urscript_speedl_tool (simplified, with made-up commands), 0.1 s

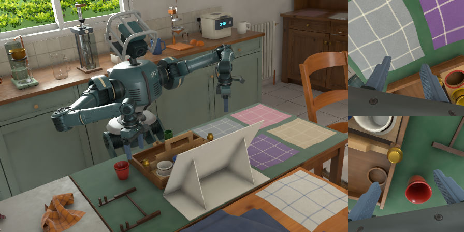R -236 759 1363, 1 100 0, -44 0 -90, 90. L 198 719 1667, 0 100 0, -10 0 -99, 50. Base. Camera 901, -4 41 91, 100 9 0

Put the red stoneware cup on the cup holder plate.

right: speedl(in_tool([-0.142, 0.041, 0.032, 0.00, 0.00, 0.00]), a=5)
right: rq_move(47)
left: speedl(in_tool([0.010, -0.035, 0.003, -0.01, 0.00, -0.67]), a=5)
left: rq_move(139)
set_base([0.000, 0.000, 0.00])
